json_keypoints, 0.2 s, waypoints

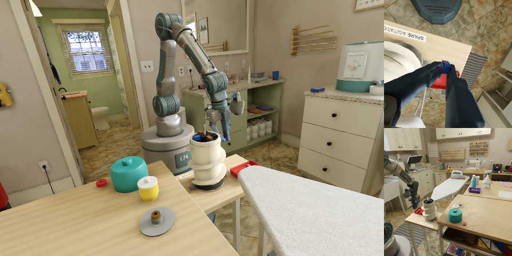R 459 2 141, 5 15 -99, 27 95 16, 12. Camera 947 -611 481, -71 62 -34, 68 73 -9
{"arm": {"points": [452.9, -16.5, 259.8, 454.8, -13.5, 138.8, 463.6, 17.2, 144.0]}}

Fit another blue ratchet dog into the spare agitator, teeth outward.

{"arm": {"points": [468.9, -32.2, 300.6, 468.6, -32.8, 179.8, 465.7, -5.3, 182.9]}}
